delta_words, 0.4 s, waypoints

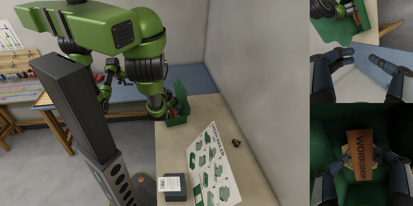R 52 960 1010, 0 100 0, -98 0 -19, 59, tips 0 -38 145, 12 38 147, -12 38 147. L -227 731 1142, 73 68 4, -66 69 29, 30, tips 0 24 130, 12 -23 130, -12 -23 130. Base. Camera 992, -6 63 77, 100 10 0

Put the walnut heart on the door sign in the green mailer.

R right 1 up 25 away 1 open 3t500499500i500501500m500501500 L right 0 tipaway 0 open 1t500500500i500501500m500500500 B500500500
